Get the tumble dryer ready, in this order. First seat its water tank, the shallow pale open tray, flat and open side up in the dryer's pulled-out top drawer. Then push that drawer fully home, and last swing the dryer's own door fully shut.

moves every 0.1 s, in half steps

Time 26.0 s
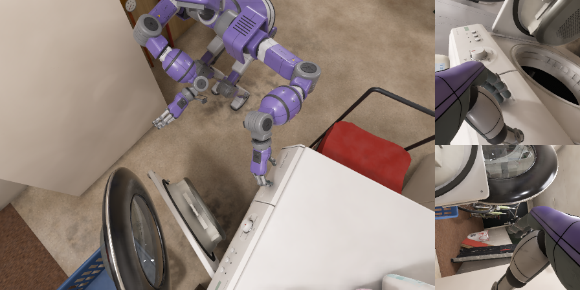C571 R432747361418555485487457411096t515488623i521606624m504606625r487607622e423692430 L540722295560578482548483586060t515490625i521415626m504416626r486413622e573695377

L439500510501502504500t500517500i500484500m500484500r499481499
L427500512501504506500t500518499i500483499m500483500r501485499
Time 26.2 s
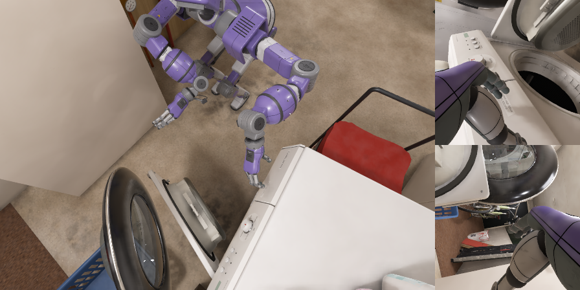C571 R432747361418555485487457411096t515488623i521606624m504606625r487607622e423692430 L533722296559579482549484586082t515502625i521404626m503405626r486401621e571691376

L416506508502506508500t500513498i500488498m500487499r502492500
L407512504502508510500r502495500
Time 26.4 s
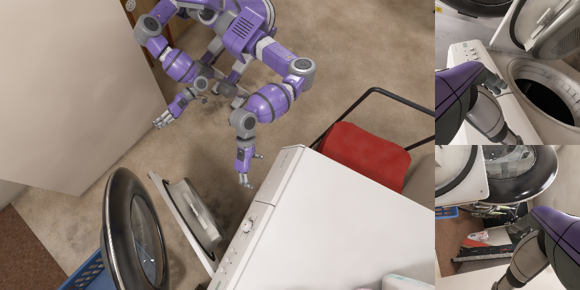C571 R432747361418555485487457411096t515488623i521606624m504606625r487607622e423692430 L524723297556580481551484585096t515510623i521397625m503396625r487396621e567687374

L400516497502510512500
L398520489502510512500
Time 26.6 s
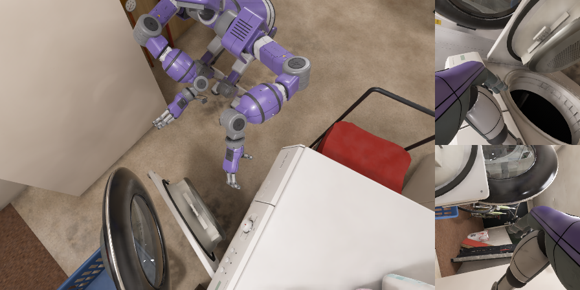C571 R432747361418555485487457411096t515488623i521606624m504606625r487607622e423692430 L514724296552583480554486583096t515511623i521399626m503395625r488394621e562683372

L397524485502510512500
L395526484503512514500
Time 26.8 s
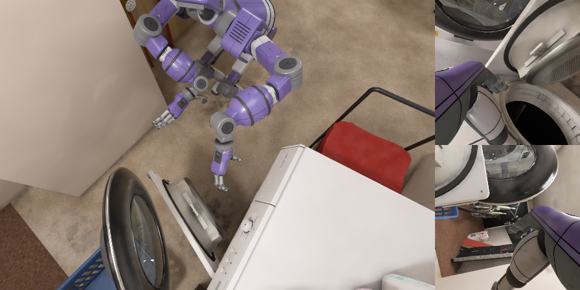C571 R432747361418555485487457411096t515488623i521606624m504606625r487607622e423692430 L503727295549585479558487581096t515511623i521399626m503395625r488394621e554680370

L397526485503512514500
L397526485503512514500
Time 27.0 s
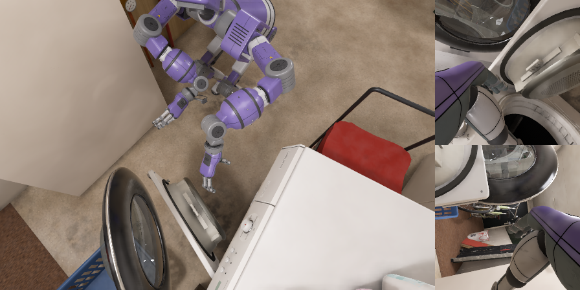C571 R432747361418555485487457411096t515488623i521606624m504606625r487607622e423692430 L492730293544587478562488578096t515511623i521399626m503395625r488394621e547678368

L397524485503510514500
L397524483503510514500
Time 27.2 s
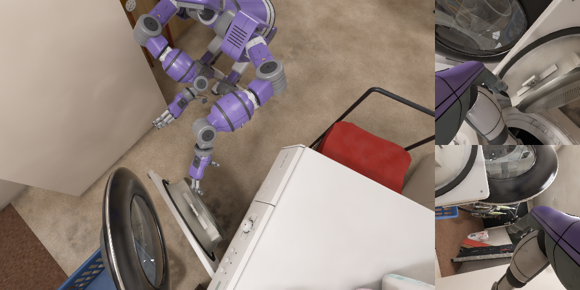C571 R432747361418555485487457411096t515488623i521606624m504606625r487607622e423692430 L481733292539589478565490576096t515511623i521399626m503395625r488394621e539678365

L397526483501512514500
L397526483501512514500
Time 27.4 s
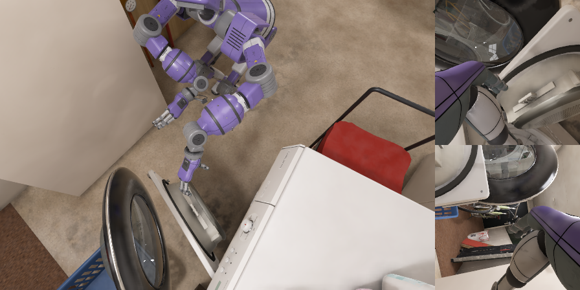C571 R432747361418555485487457411096t515488623i521606624m504606625r487607622e423692430 L470736290534591477568493573096t515511623i521399626m503395625r488394621e531680364

L399524485501512514500
L397524485503512514500
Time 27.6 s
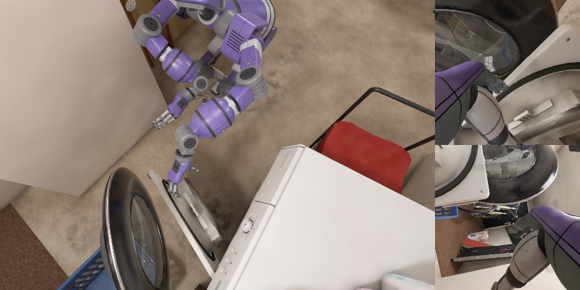C571 R432747361418555485487457411096t515488623i521606624m504606625r487607622e423692430 L459738288529593477571496570096t515511623i521399626m503395625r488394621e523682362

L399526485503512514500
L409528485502510512500e427552494
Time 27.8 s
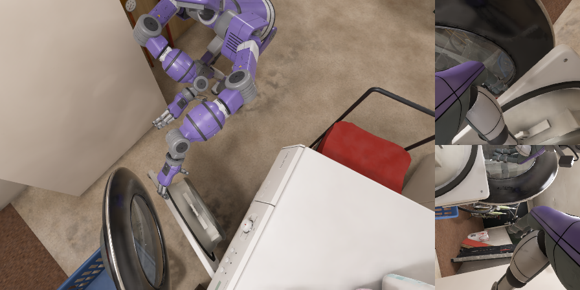C571 R432747361418555485487457411096t515488623i521606624m504606625r487607622e423692430 L449741287524594477574498567096t515511623i521399626m503395625r488394621e515686362

L431540489500508508500e448564494
L454552493499504506500e467576488
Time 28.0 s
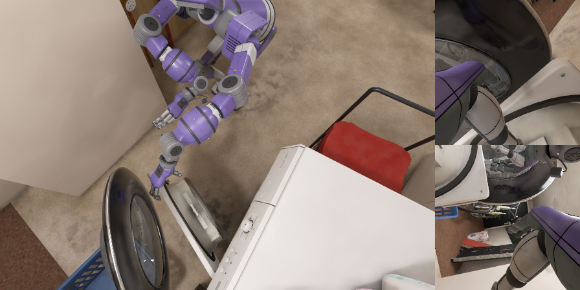C571 R432747361418555485487457411096t515488623i521606624m504606625r487607622e423691430 L442745286521595477576499565096t515511623i521399626m503395625r488394621e508692361

L477560494e488564492
L493554495e497542494
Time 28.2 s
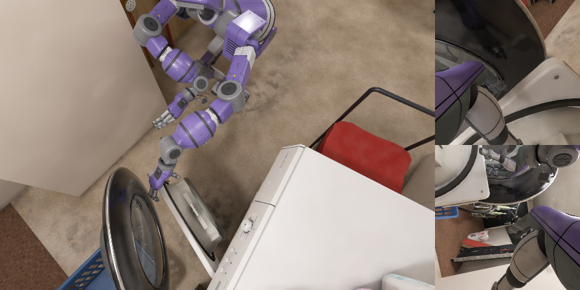C571 R432747361418555485487457411096t515488623i521606624m504606625r487607622e423691430 L440751286520595477576500565096t515511623i521399626m503395625r488394621e506699360

L500546498
L500538500
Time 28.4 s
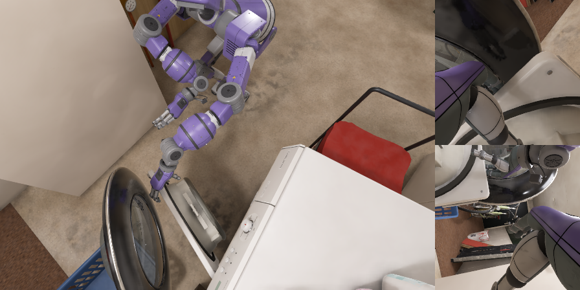C571 R432747361418555485487457411096t515488623i521606624m504606625r487607622e423692430 L440756286520595477576500565096t515511623i521399626m503395625r488394621e506702360

L500522500
hold
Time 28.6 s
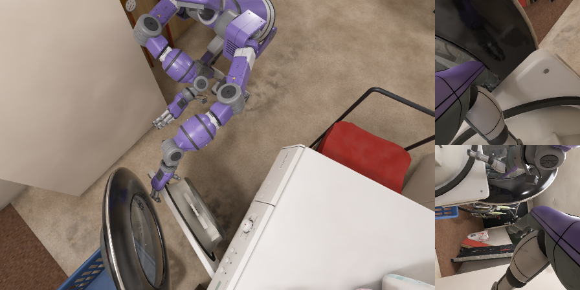C571 R432747361418555485487457411096t515488623i521606624m504606625r487607622e423692430 L440758286519595477576501565096t515511623i521399626m503395625r488394621e506703360

Li501494498
Li500495498
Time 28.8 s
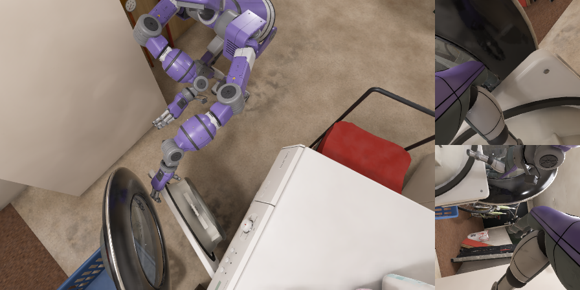C571 R432747361418555485487457411096t515488623i521606624m504606625r487607622e423692430 L440758286519595477576500565096t515511623i521398625m503395625r488394621e506704360

Li500496499
hold
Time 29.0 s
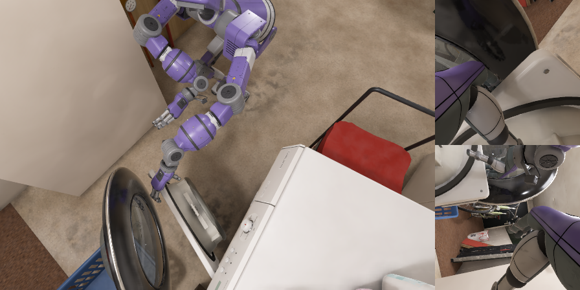C571 R432747361418555485487457411096t515488623i521606624m504606625r487607622e423692430 L440758286519595477576501565096t515511623i521397625m503395625r488394621e506704360

hold
hold
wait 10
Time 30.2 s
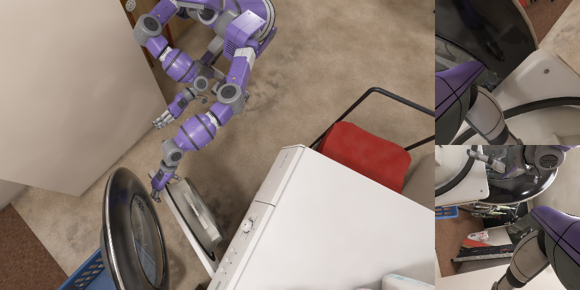C571 R432747361418555485487457411096t515488623i521606624m504606625r487607622e423692430 L440758286519595477576501565096t515511623i521395624m503395625r488394621e506704360

L510500508502500498500
L520500519503500495500
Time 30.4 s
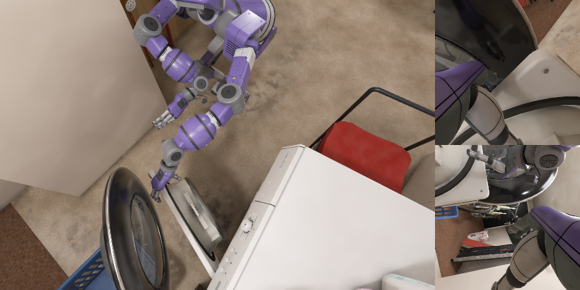C571 R432747361418555485487457411096t515488623i521606624m504606625r487607622e423692430 L441758286520595477576500565096t515511623i521395624m503395625r488394621e507703359

L529498525505500493500
L534498530506500491500
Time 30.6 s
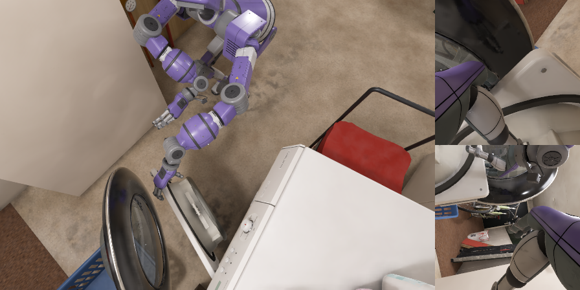C571 R432747361418555485487457411096t515488623i521606624m504606625r487607622e423692430 L443758289522595478576497565096t515511623i521394624m503395625r488394621e511702359

L541498535506498489500
L548498540506498487500
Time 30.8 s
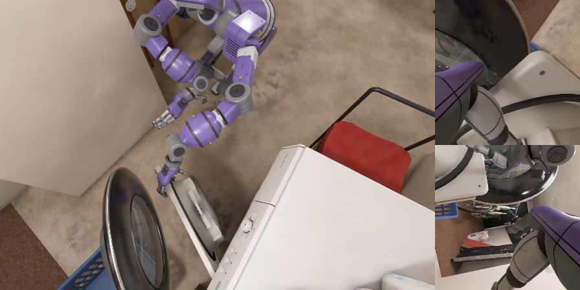C571 R432747361418555485487457411096t515488623i521606624m504606625r487607622e423692430 L448758292526594480575493565096t515511623i521394624m503395625r488394621e515700358

L557498544507498484500
L566498546509498484500i501501500
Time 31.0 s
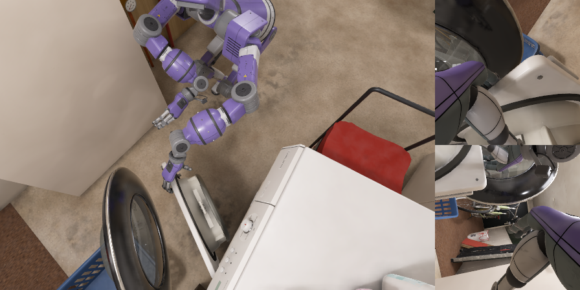C571 R432747361418555485487457411096t515488623i521606624m504606625r487607622e423692430 L454757297531593482575488566096t515511623i521394624m503395625r488394621e521697358

L572498547508498486500
L576498544506498487500
